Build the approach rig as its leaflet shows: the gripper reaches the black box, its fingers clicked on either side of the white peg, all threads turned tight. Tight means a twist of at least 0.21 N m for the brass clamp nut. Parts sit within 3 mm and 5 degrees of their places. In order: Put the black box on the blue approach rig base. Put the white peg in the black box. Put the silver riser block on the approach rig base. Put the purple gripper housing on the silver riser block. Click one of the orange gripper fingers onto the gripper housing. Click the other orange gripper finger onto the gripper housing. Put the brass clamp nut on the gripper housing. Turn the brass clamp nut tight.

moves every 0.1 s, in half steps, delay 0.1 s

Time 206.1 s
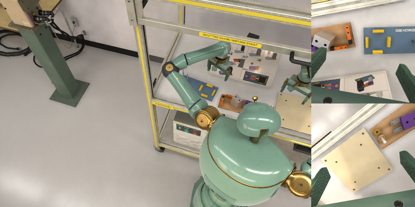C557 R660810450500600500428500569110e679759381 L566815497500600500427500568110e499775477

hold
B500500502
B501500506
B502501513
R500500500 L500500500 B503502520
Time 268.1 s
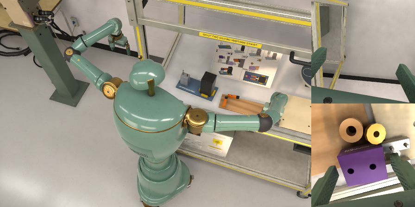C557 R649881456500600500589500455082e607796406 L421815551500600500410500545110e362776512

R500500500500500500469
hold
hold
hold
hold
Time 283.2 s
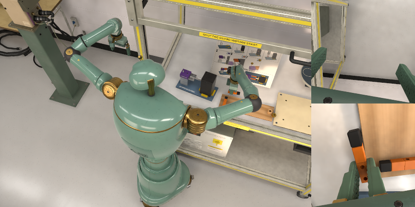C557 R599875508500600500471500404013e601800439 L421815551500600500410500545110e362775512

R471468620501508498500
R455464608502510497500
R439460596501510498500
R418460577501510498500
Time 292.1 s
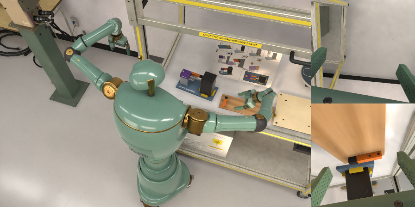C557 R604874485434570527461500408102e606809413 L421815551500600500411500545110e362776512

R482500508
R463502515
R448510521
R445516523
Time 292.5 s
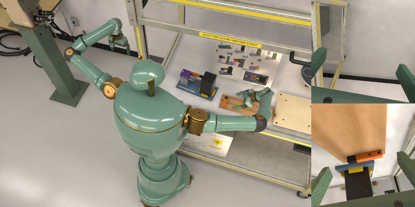C557 R600875487435571527461500408102e606810412 L421815551500600500411500545110e362776512

R451524520
R464528514
R474526508
R483518506
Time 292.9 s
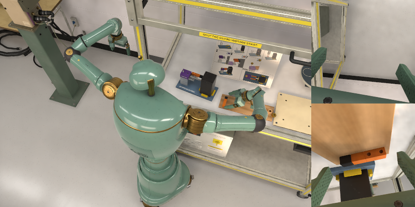C557 R590880492435571527462500408102e605812414 L421815551500600500411500545110e362776512

R489510503
hold
hold
R501498498500500500463
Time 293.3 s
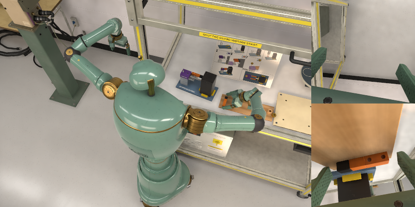C557 R587882492435571527461500408102e605814415 L421815551500600500411500545110e362776512

hold
hold
R500500500
hold
hold
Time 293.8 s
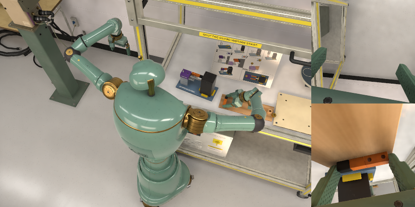C557 R588882492435571527461500408076e605814415 L421815551500600500411500545110e362776512

R501468498503498499500
R503438499508492495500
R505436499531472483500
R508454498556452472500
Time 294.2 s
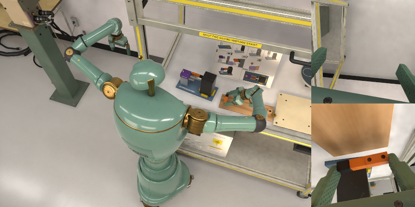C557 R588874492436571528466506406076e605811413 L421815551500600500410500545110e362776512

R510470499566442467500
R510484499567440465500
R511494497566440462500
R511496497564440459500
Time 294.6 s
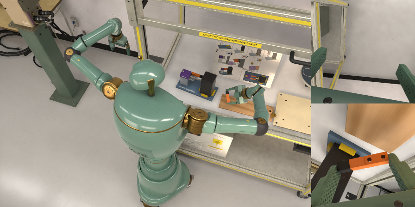C557 R590869492440572535515553417076e606808407 L421815551500600500411500545110e362776512

R511498497562440458500
R511500497561440455500
R510500499560440454500
R510500499558438453500
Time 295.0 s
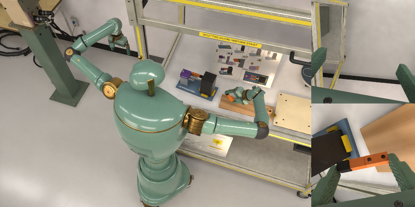C557 R593869492447573543564568465076e606808402 L421815551500600500411500545110e362776512

R511502497559438451500e498492483
R511510497555440449500
R511524497555440446500
R511538497552440447500
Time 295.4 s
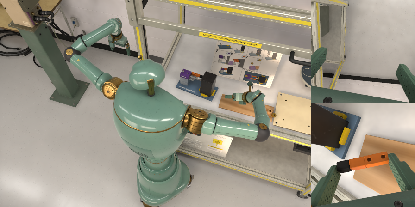C557 R595870491453572550588540526076e605807398 L421815551500600500410500545110e362775512

R510538499542452455500
R507530500529468466500
R503516499516482481500
hold
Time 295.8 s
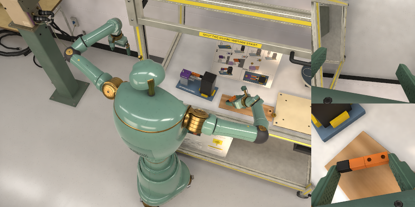C557 R597878491457571556580502559076e604810397 L421815551500600500410500545110e362776512

hold
hold
R500512500
R500522500
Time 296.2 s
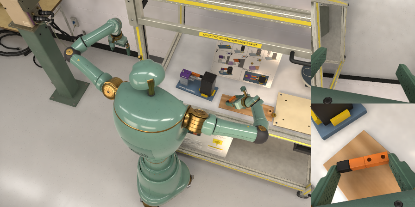C557 R597878491457571556580501560076e604810397 L421815551500600500411500545110e362776512

R499516497
hold
R500500500
hold
hold
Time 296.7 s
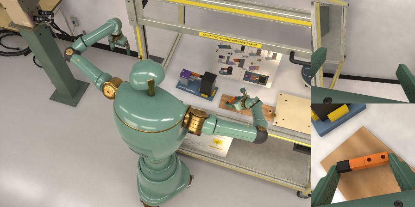C557 R597881491457571556580501560076e604811397 L421815551500600500410500545110e362775512

R500502500
R498506499
R498508499
R501508498
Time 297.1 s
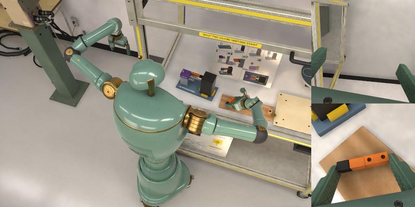C557 R597882491457571556580501561076e604812398 L421815551500600500411500545110e362776512

R501508498
R500508500
R500498500
hold
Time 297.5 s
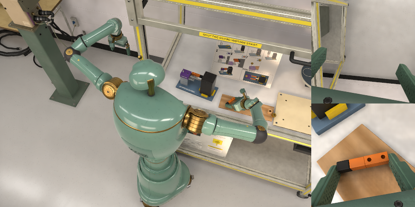C557 R597883491457571556580500560076e604813398 L421815551500600500411500545110e362776512

R500500500
hold
hold
hold
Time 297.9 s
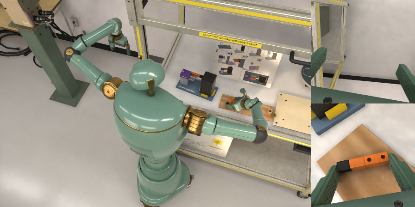C557 R597883491457571556580501560076e604813398 L421815551500600500410500545110e362776512

R498500499500500500521
hold
hold
hold
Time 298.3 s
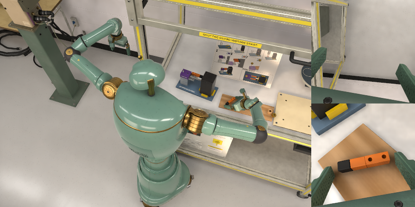C557 R597883491457571556580500560097e604812398 L421815551500600500410500545110e362775512

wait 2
R500470500
R500444500497502501500
R504438505479518504500
R508446510459538511460
